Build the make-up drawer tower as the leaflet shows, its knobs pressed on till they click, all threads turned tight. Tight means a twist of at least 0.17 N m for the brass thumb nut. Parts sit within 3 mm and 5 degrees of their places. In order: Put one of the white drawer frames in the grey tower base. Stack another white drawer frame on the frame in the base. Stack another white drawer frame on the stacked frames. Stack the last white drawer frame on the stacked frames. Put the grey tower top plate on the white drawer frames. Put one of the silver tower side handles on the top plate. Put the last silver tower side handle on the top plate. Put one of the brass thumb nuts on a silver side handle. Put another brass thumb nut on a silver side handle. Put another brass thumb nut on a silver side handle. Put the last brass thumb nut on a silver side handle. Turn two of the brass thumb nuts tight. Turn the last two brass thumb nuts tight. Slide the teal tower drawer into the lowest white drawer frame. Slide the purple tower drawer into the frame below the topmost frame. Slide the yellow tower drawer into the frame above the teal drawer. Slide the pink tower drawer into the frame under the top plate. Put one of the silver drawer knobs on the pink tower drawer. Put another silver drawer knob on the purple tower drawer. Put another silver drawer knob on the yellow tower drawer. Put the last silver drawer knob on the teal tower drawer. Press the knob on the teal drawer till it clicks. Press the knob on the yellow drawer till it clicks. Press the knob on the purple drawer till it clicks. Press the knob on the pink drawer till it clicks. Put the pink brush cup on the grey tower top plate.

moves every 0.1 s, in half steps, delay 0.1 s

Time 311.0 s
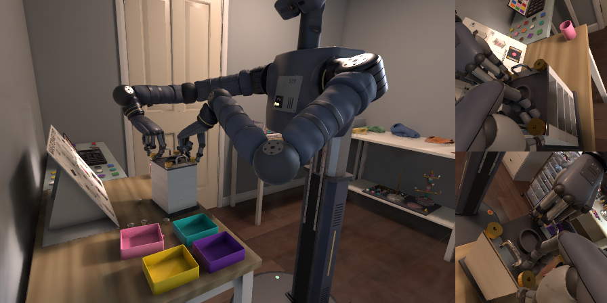C516 R438563462500600499594500466022t516528624i524565625m507565625r490540565l479539558e458513533 L473563453500600500594500466021t514471624i523434625m506434625r490460565l479461559e527540373

R500500500502524501500i499496499m500496499r500500497l501500497e502496520 L500500503497524500500t502488497i500505499m500504499r500500497l501500497
R500500500502576501500r500500497l501501498 L500500503497578500500t503488497r500500497l501499498
R502500501500604500500i500496499l500500498 L500500503498606499500i499504499l500500498
R502498501500610500500r500500497l500500498e533498600 L500500503501610498500t503490497r500500497l500500498
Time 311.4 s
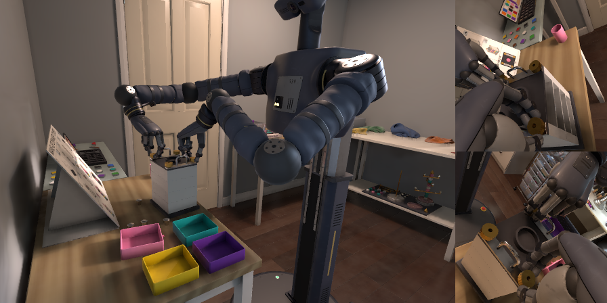C516 R437563462500600500581500442019t516530624i523564625m506563624r490541560l479540555e458513535 L473563453500600499581500442017t514469624i524435625m506437624r491460561l479460555e527539371

R502500501500608500500r500501497l500500498 L500500503501606498500l500500498
R500500500499606502500l500501498 L500500503501604498500t502491498m500501500r499499497l500499498e469456506
R499498502497600500500 L500500503501600498500l500499498
R500498500497590500500t501511498i499495499m499496499r499501499l500501499 L503498502503592500500
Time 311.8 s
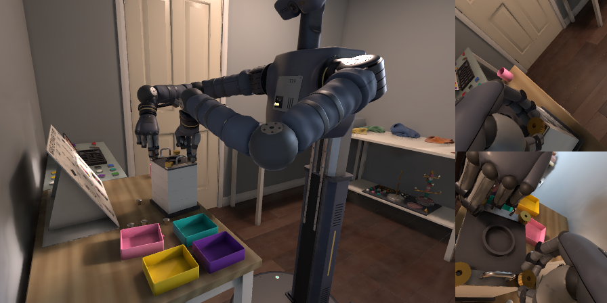C516 R438563462500600501517501401019t515530624i524563625m507563625r490541557l479540552e465512554 L473563453500600499518499402018t514469624i523435625m506437624r490459558l479460553e524530368

R500500500498582499500t501509498i499496499m500497499 L503498502502584501500t501492498i500504499r500499499
R500498500498556499500t500503499i500498499m500499499r500500499 L503500502500558500500t501497499i500501500r501500500
R500500500500526500500t500499500i500501500m500501500r501499500l500499500 L504500501500526500500t501500500i500499500m500499500r500500501l500500501
R500500500500482500500t500498500i500502500m500502500e495494493 L503500500500482500500t500501500i500497500m500497500
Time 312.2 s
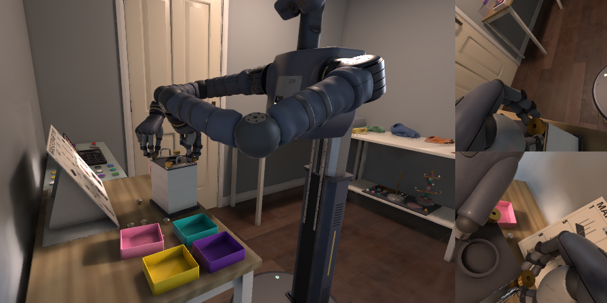C516 R438563462500600499469499405020t515529624i524564625m506564625r490542557l478541551e469510561 L473563454500600500468500405019t514470624i524435625m506438624r490459557l479459552e517527376

R501500498500444500500t500498500i500503500m500503500r500500501 L502500497498442499500t500502500i500496500m500496500
R501500498500422500500i500502500 L502500497500420500500i500498500
R501500498500408500500l501500501 L503500500500410500500m500499500e541522458
R500498500500400500500t500499500i500501500r500500502l501500503 L502500501500402500500t501502500m500499500r500500502l501501502e542552485
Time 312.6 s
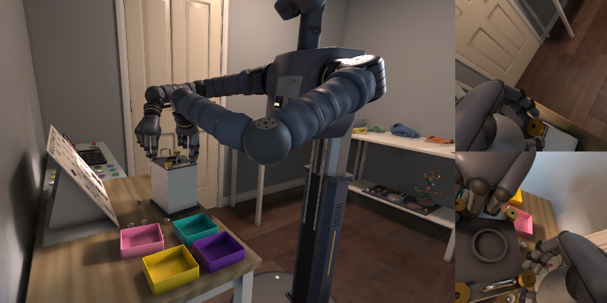C516 R438563462500600500509500400025t515527624i524567625m506567625r490541557l478540552e467510558 L473563453500600500510500401025t514472625i523432625m506434624r490459558l478459553e521529371

R500500500500396500500t500499500m500501500r500499506l500499503 L500500500500396500500m500499501l501501504e536560503
R500500497500392500500t500502500i500498500m500499501r500499508l500499507 L501500498500392500500t501497500i500502500m500501501r500501508l501501507
R500500497499390502500t500504500i500496500m500496500 L501498498499390502500i500504500m500503501l500501505
R501500498499390502500m500496500 L500498500499390502500i500504500m500504500
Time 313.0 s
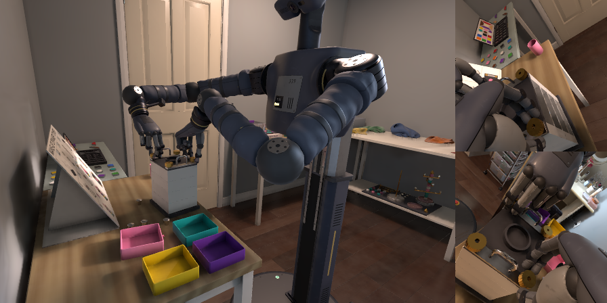C516 R438563462500600500576499435024t515527624i524566625m506567625r491540564l479539557e460513542 L474563453501600500576500435024t515472625i523433625m506434625r490460563l479461558e528538369

R502500501502424501500i499500500m500500499e482490429 L500498500499422502500t500496499i500501500m500502499r500500501
R500498500t500507498i499499499m500500499r500500498l500501498 L500500500500468500500t501491498i500503499m500502499r500500498l500499498
R500500500502530501500t500511497i499498499m500498499r500500497l501500497 L500502500498530499500t502488496i499504498m500503498r500500497l501500497
R500500500502580501500l501501497 L500502500498582499500t502488497m500503499r500500497l501499497
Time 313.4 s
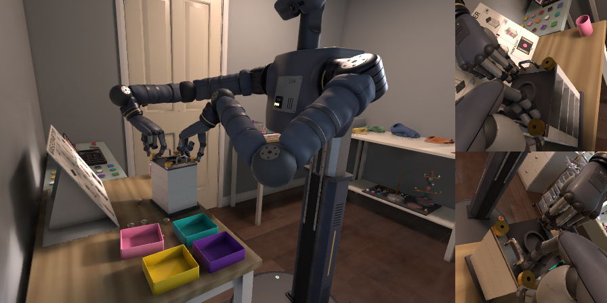C516 R438563462500600500596500471020t516529624i523564625m506565624r490540565l479539558e457512529 L474563453500600501596500471019t514470624i524436625m506437625r490460565l478461558e527543376

R502500501500606500500t500511497i500496499m500497499r500500497l501501498 L499500502500606500500i499505499m500504499r500500497l501499497
R502500501500610500500m500497499r500500497l500500498e533494600 L500500503500610500500r500500497
R502498501500608500500t502510497l500500498 L500498503500608500500r500500497l500500498e484470495
R500498500499606502500r499500497l500500498 L500500500503604500500r500500497l500500498
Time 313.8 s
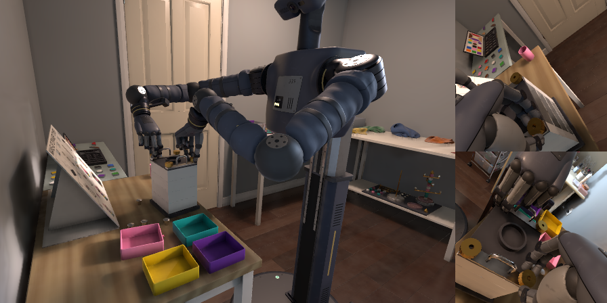C516 R437563462500600501551501414018t514530624i524563624m507564624r491540561l479540555e461513546 L473563453500600499551499414018t515469624i523436625m506438624r490460561l479460555e527536368

R500500500497598500500t503510497l500501498 L502500501503598500500
R502498501497588500500t503508498r500501497l500501498 L502498501500590500500t500490497m500503499r500499497l500499498
R500498500498578499500t502505499i499498500m500498500 L502500501500580500500t500492498i500504499m500502499
R501498498498554499500t501502500i500499500m500499500r501500500l500499500 L502500501500554500500t500497500i500501500m500501500r499500500l501500500
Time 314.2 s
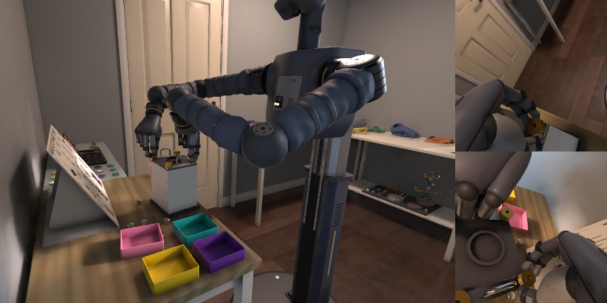C516 R438563462500600500485500401018t515531624i524564625m507564624r490541558l479541553e468509559 L473563453500600500484500401018t514469624i523435625m506438625r490459558l478459553e520532374

R501498498500526500500t499500500i500501500m500501500r500499502l500499501 L503498500500524500500t501500500i500499500m500499500r500501502l500501501
R501500498502482501500t499499500i500502500m500502500 L503500500500480500500t500501500i500497500m500498500
R501500498502442501500t500499500 L501500498500442500500t500502500i500496500m500496500
R501500498500422500500 L502500497500422500500i500498500m500497500
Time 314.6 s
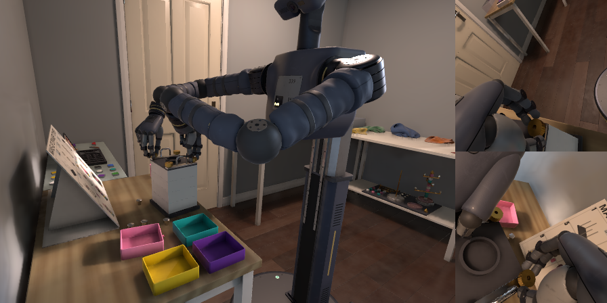C516 R438563462500600500479500402021t515529624i524565625m507565624r491540560l478540553e469509561 L473563454500600500480500402022t514472625i523434625m506436625r490460559l478460553e518530377

R500500497500412500500 L501500498500412500500t501501499
R498500499500404500500e472528439 L500502500500406500500t501502499m500499500r500500502l500500502e539534477
R500500500500398500500 L500500500500400500500m500499500e535546495
R502500501500394500500m500500501r500500504l501499505 L501500498500394500500t500499500i500501500m500500501r500500506l501501506
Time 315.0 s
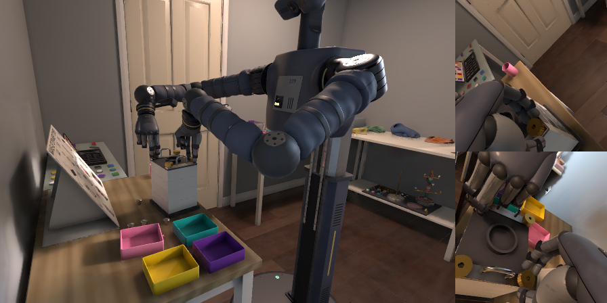C516 R438563462500600500543500410023t515528624i524566625m507566625r490540560l478540554e464512552 L473563453501600500543499410026t515473624i523432625m506433625r490460560l478460554e526535370

R501498498500390500500t500503499r500500506l501499506 L501498498499390502500t500497500i500505500m500504500
R501500498500388500500t501507499i499498500m500498500r500501504l500500504 L500498500499388502500m500504500
R500500500502418501500t501511497i499496499m499496498r500501498l500501498 L500498500502418501500t500501500i501500500m500501500
R500500500502464501500t500512497i499496499r500500497l501500497e490490464 L500500500500462500500t500497499i500501499m500501499r500499500l500500499
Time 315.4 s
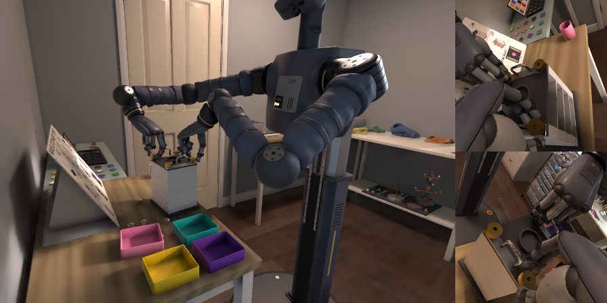C516 R438563462500600499594499466021t516529624i523565625m507565625r490540565l479539559e458514533 L473563453500600500594500466021t515472624i524436626m506436625r490460566l479461559e528543375

R501500498i500496499m500496498r500500497l501501497 Lt501492498i499502499m500502499r500500498l500500498
Rm500497499r499500497l501501498 Lt501489498i499504499m500504499r500500497l501500497
R501500498502500501500l500500498 Lt501493499i500502500m500502500r500500497
R501500498r500500497l500500498 Li500503500r500500497l501499497
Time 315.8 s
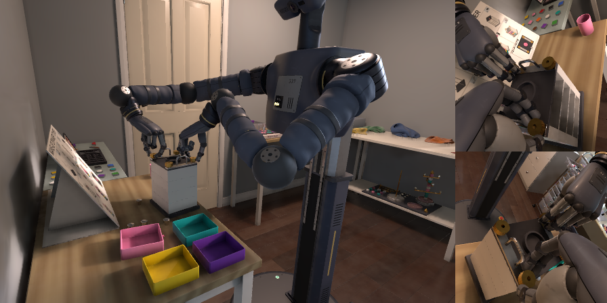C516 R438563462501600499596499474018t517530624i524563625m506563624r490541560l479540555e457513528 L473563453500600500597500474019t514470624i523436625m506438624r490460563l479461557e527545377

Rr500501497l500500498 L500500500500502500500t502493498i500504499m500502499r500500497
R503500500502532501500l500501498 L500500500500534500500t502491498m500503499r500500497l500500498
R501500498502578501500l500501498 L500500500500578500500r500500497l500500498
R500500500502606501500t499511497r500501499e527504598 L502500501500604500500t501489498i499505499m500504499l500500498
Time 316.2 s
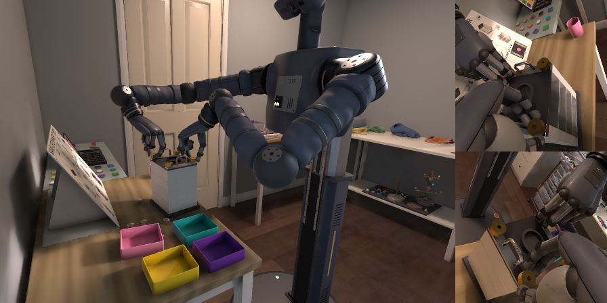C516 R437563462500600500591500459018t516530624i524563625m506563624r490541557l479541552e457513530 L473563453501600500591499458018t515470624i524436625m506438624r491460560l479460554e527544376

R502500501500610500500r500501499l500501499 L502500501500608500500r500499498l500499498
R500500500498608499500 L500500500503606500500r499499498e485472493
R500500500499606502500r499501499 L502500501503604500500t501491497l500499499
R500500500499600502500 L502500501502600501500t501493498i499504499m500503499r499499499l500499499
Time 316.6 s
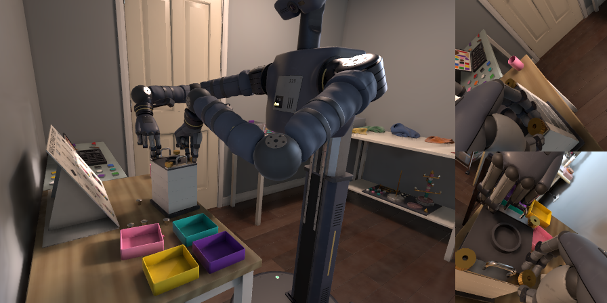C516 R438563462500600501535500406018t515531624i524563625m506564624r490542556l478542551e463514550 L473563453500600500536499407018t515470624i524436625m506438625r490459558l479460552e526536369

R500498500498590499500e522478546 L502500501500592500500t501494498m500502499
R498500499498582499500t501508498i499497499m500497499 L502500501500584500500t501495499i500503499
R498500499498558499500t500503500i500499500m500499500 L503500500500558500500t500498500i500501500m500501500
Rt500499500i500501500m500501500 L503500500500526500500t499500500i500499500m500499500r500501500
